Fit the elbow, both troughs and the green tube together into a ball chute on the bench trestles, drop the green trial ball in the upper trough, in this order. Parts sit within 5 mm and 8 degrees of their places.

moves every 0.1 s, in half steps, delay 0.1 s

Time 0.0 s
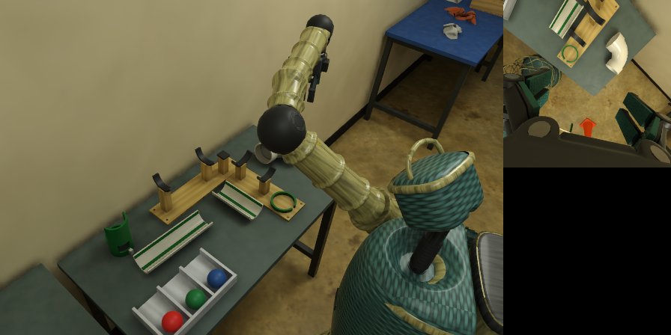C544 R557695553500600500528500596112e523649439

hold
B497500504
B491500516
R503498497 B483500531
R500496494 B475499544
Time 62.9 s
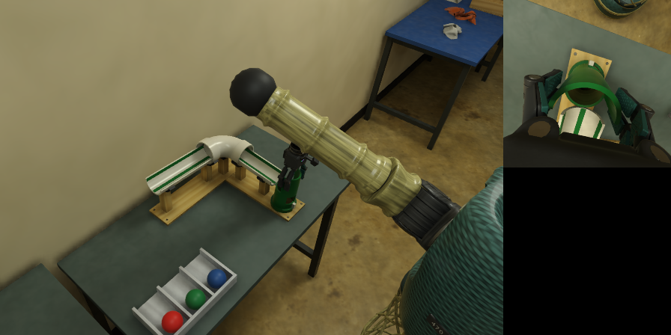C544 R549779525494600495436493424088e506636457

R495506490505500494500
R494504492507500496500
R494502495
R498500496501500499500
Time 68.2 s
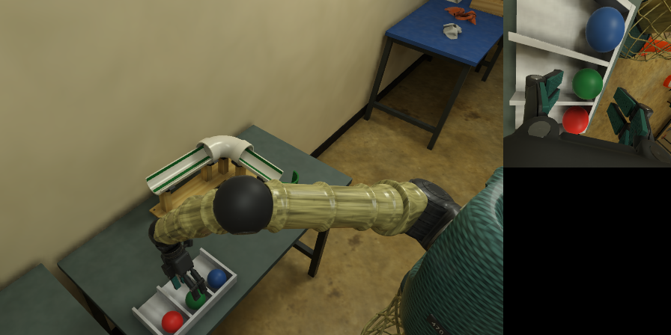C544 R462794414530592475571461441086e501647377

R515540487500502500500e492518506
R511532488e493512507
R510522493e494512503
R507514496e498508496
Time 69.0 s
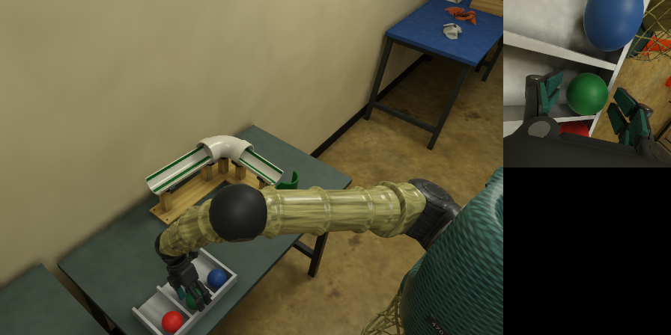C544 R466804411530592475571461441086e499653377

R500500500500500500460
R501498499500500500460
R501498499500500500490
R500490500500500500490
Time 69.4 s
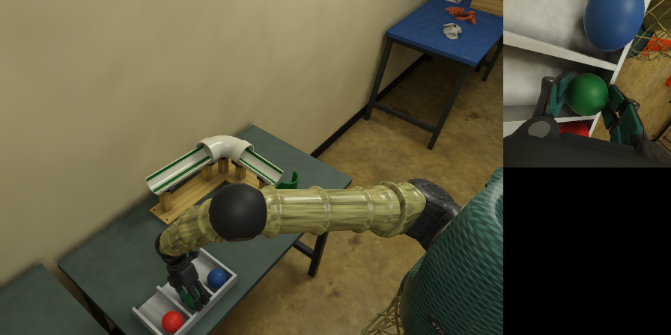C544 R466804412530592475571461441063e499653377

R500478500500500500490
R501462499
R503448500
R503440500
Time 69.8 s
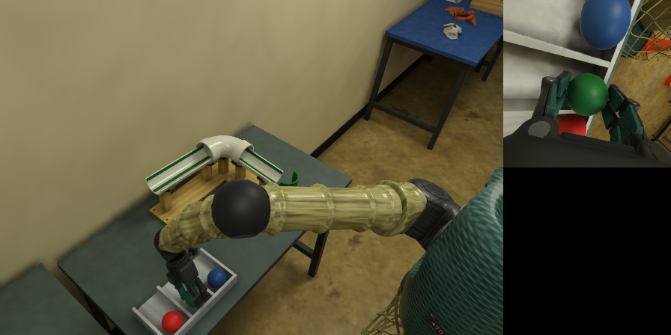C544 R466798412530592475571461441063e500650377

R501444499
R500458497
R500474500
R500488500
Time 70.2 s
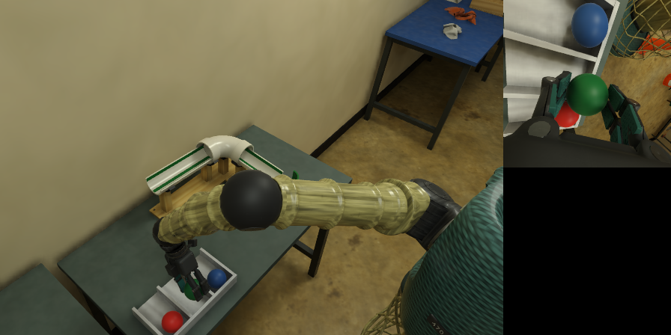C544 R466787411530592475571461441063e504641375

hold
hold
hold
R497494509501500501500
R492488523502500504500
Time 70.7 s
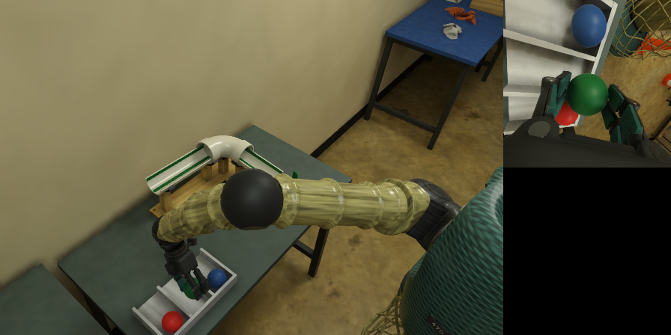C544 R466786412530592475571461441063e505640375

R484480543503500506500
R479472563504500507500
R473464581505500510500
R469460594507500513500
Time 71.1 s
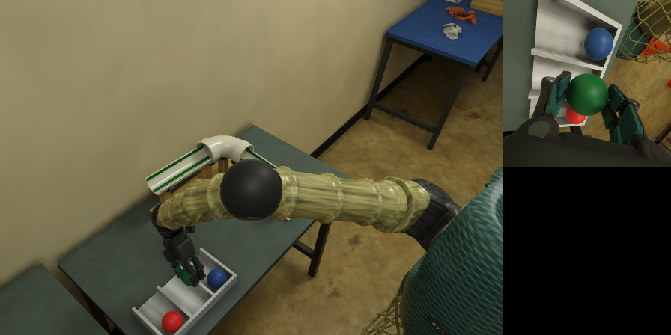C544 R462781423525594477572466440063e504638379

R468456601507500513500
R466456600509500511500
R465456601509502511500
R466458600507500513500
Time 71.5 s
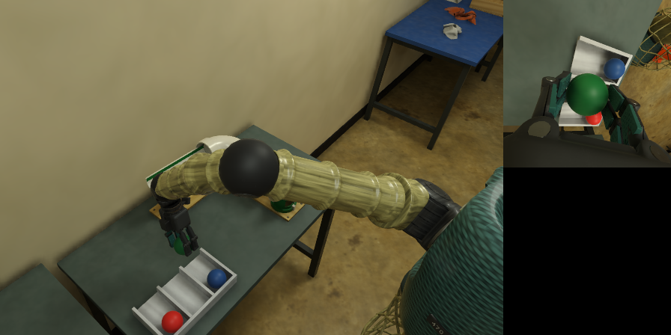C544 R454772445517597482575476438063e503634389

R468458601509500514500
R468456601509500514500e497486555
R466456600507500513500e499486559
R468458601507500513500e497492558
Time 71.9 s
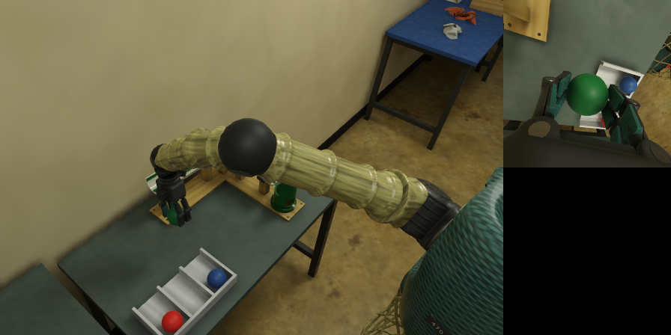C544 R445761471506599488577487437063e502631404

R466460603507500513500e497496558
R465464601507500513500e496500560
R463472603509500514500e496506562
R465480601509500514500e495510564
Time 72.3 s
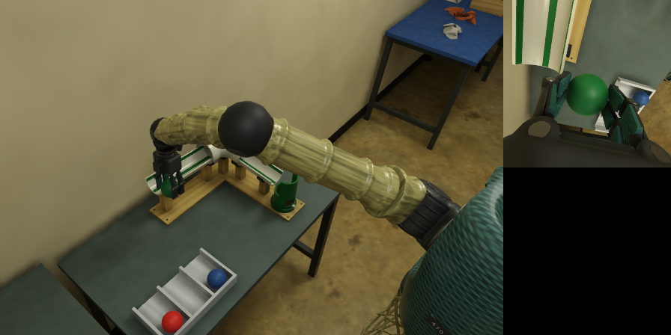C544 R438754491499600493577496437063e502631415

R469494594507500513500e492518564
R473510581507500510500e492522558
R480526559506502508500e491526544
R487536534504500507500
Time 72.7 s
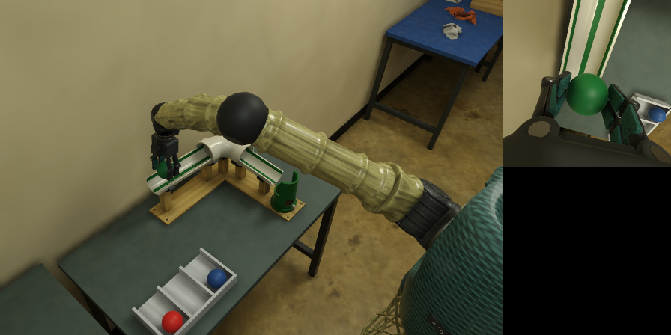C544 R431754511491600497577505437063e500635429

R495540514
R500536500
R503526494
R504514493
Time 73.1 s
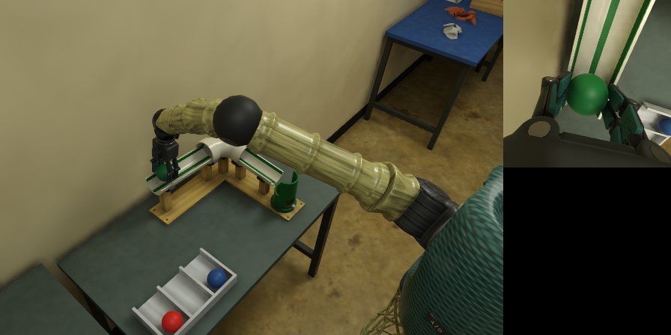C544 R430763515489599499577508437063e498640434

R504504496
hold
hold
hold
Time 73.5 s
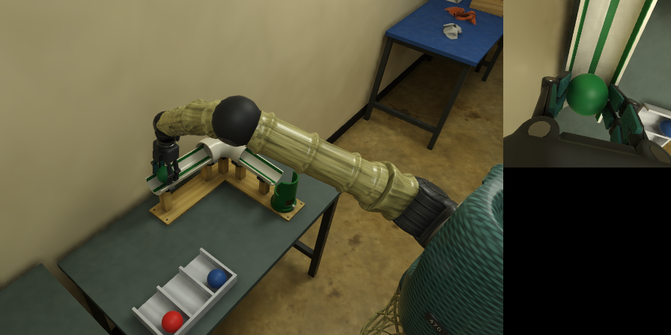C544 R430765515489599499577508437063e498640433

hold
R501500499
R501502499
R500504500
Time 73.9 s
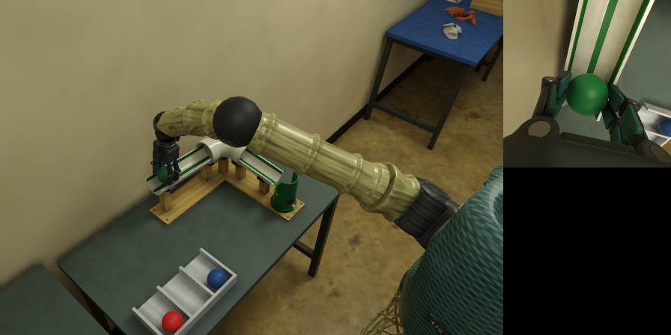C544 R430764514489599499577508437063e498641433

hold
hold
hold
hold
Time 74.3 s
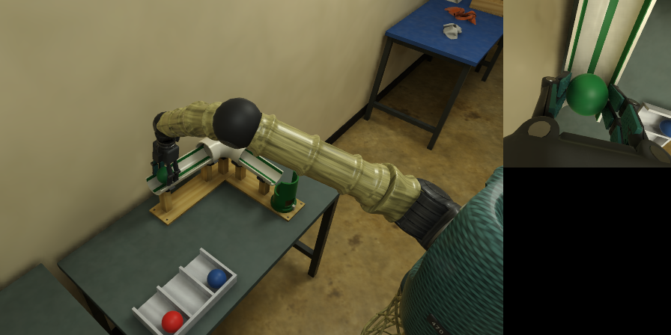C544 R430765515489599499577508437063e497642434

R503496497500502500523
hold
hold
hold
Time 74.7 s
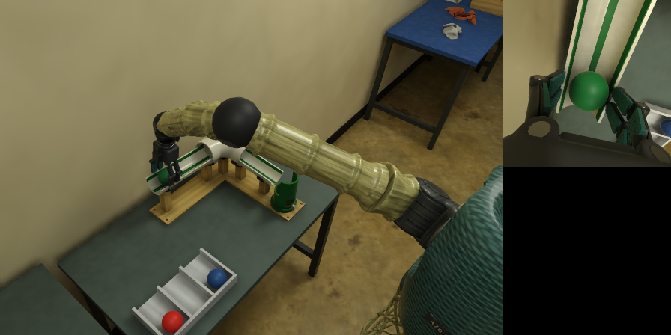C544 R430765515489599499577508436087e497642434

R503492497
R501486499
R501472499501500501508
R500458500
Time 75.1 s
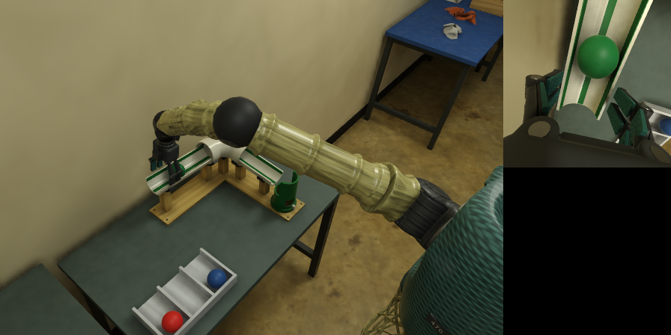C544 R430762514488599499577508436090e498640433

R500442500500498500513
R501428499
R501428499500500500507
R500438500e515470495
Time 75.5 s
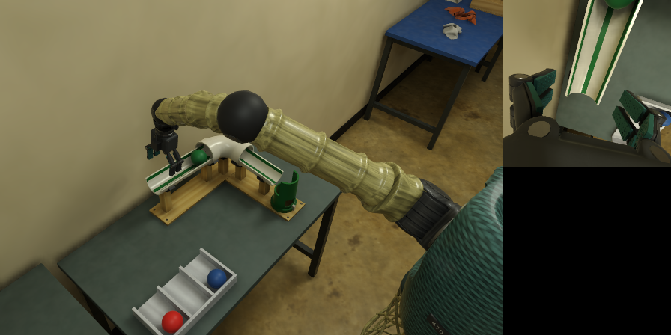C544 R430748514488599499577509437110e501633430

R500452500
R503468500
R501482499
hold
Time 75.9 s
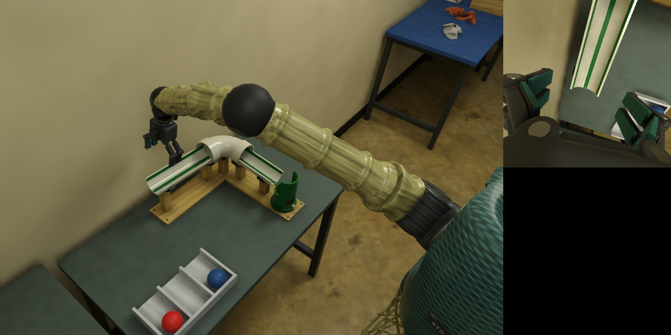C544 R430740514488599499577509437110e503629429

hold
hold
hold
hold
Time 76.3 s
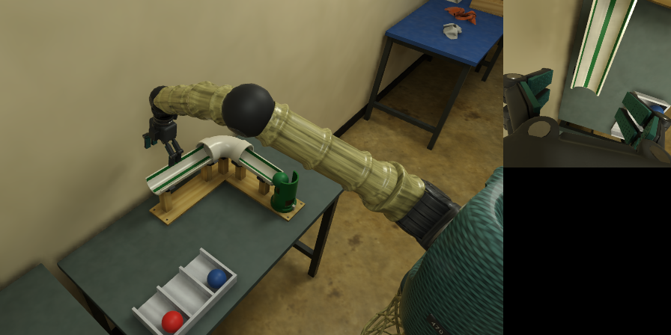C544 R430740514488599499577509437110e503629429

hold
hold
hold
hold
